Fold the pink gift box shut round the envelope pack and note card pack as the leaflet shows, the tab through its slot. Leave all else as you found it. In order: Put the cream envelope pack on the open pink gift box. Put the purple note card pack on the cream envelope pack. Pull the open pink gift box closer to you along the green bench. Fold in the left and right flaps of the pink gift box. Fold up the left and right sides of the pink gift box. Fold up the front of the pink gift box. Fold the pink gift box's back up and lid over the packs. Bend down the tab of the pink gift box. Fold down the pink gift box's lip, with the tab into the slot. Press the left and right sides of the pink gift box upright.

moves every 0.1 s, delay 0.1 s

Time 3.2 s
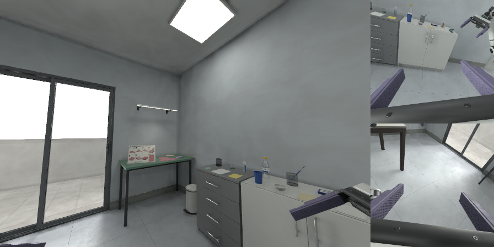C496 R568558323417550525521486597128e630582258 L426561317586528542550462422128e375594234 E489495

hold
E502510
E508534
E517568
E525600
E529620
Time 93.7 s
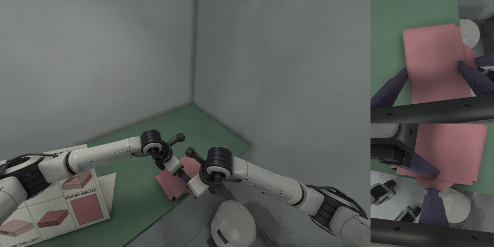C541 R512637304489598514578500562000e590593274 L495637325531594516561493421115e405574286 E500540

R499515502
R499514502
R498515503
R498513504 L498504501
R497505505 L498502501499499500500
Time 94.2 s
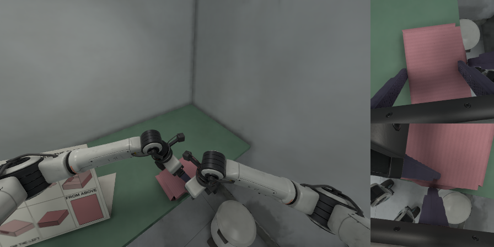C541 R511644306490598514578500562000e589592275 L495637325531594516561493421115e404574287 E500540

R497498504 L497499501497499498500
R497495503 L498497500497499498500
R497495503 L500498500498500498500
R497496503 L501498500498500498500
R497498503
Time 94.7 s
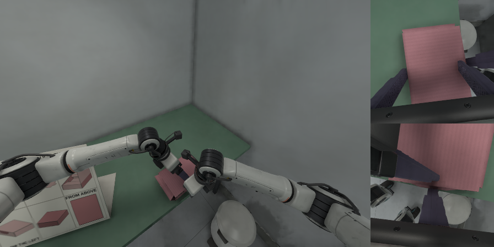C541 R510644307490599513578500562000e587592275 L494637325533593513562489422115e403574286 E500540

R497499503 L501500499500500500500
R498501503 L501501499501500500500
R497502503 L501502499502500501500
R497504503 L501503499502500502500
R496503504 L501503499502500502500
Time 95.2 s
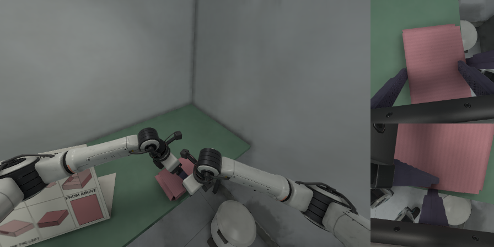C541 R509644308490599513578500562000e586592276 L494637325533593514562490422115e403574286 E500540

R496502504 L501503499502500501500
R497501504 L501503500
R499500501501500501500 Le501497502
R503499496504500504500
R509499490508500507500
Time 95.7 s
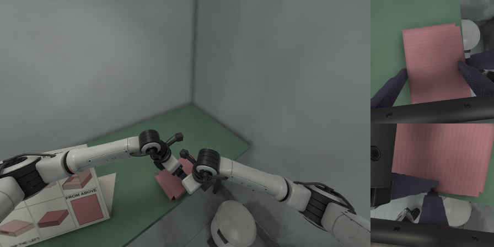C541 R509645309490599514578500562000e586593276 L494638325531594516562493422114e403574286 E500540

R513499484509500507500
R514498483509500507500
R511496486508500507500 L500503500500500501500
R508496490506500506500
R504498495504500503500
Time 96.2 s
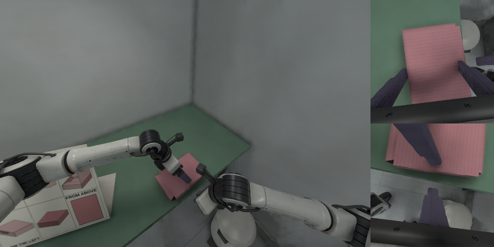C541 R515644301476592530578500562000e601593264 L495638325531594516562493422115e404573286 E500540

hold
R500500500
hold
R503500503499498500540 L499501500
R513498513499487497540 L493493499502500501500
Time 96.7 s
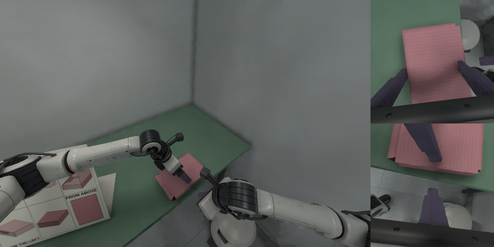C541 R515643300475591532578500563000e604593261 L495638325531594516562493422115e404573286 E500540

R525496524499476493540 L485484497502499502500
R530495529499472492540 L476485487502499504500
R530495530499471492540 L470492474500500505500
R529495529499470492526 L467498467499500505500
R526496529499470492500 L467501465498500506460
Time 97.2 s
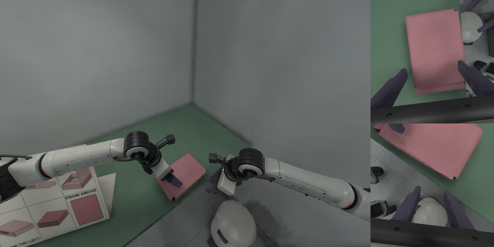C541 R529641314475595518542493591060e612580266 L483632317526595518563498423114e396570283 E500540

R519498529500471492500 L468509466495500509460
R509499529500471492500 L473516471491500511460
R499500530499470492500 L484522482489500513500
R489501531499470492500 L496523494489500513467
R481503530500471492500 L501514500493500508500
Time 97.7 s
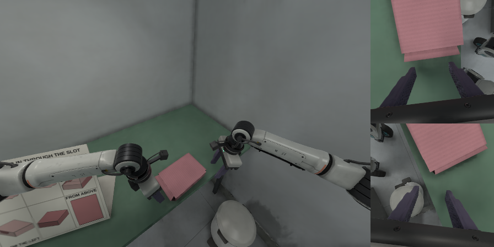C541 R535640330483598504486493599061e606573277 L470640303507600506563500423074e391569279 E500540

R477503530500471492500 L501504500
R475503530500471491500
R475503527501473492500 L501500501
R479502512502483494500 L506500506499500501500
R484500496503494495500 L511499509498500503500
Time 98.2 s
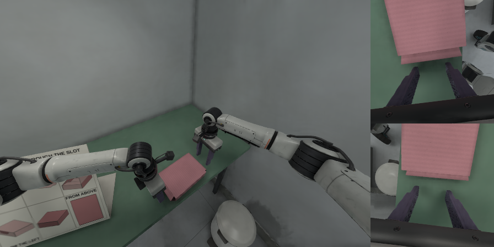C541 R522642345497600497439500579061e580569294 L471642304502600502563500423060e396571283 E500540

R488500490 L512499509
R489501491 L511500508
R492501493 L508501507
R493501495 L506500506
R495501496 L504500505
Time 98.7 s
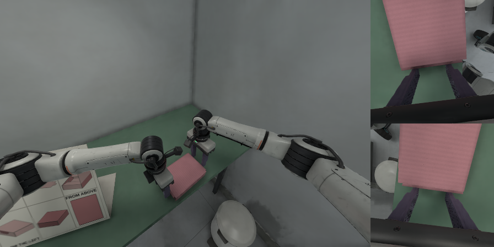C541 R517642341501600500437500578061e575569295 L476642308500600500563500423060e404571287 E500540

hold
hold
R508494506496500505540 L491494494504500495540
R517486514493500510540 L482486486508500491540
R522473519491500512540 L478474481509500488540
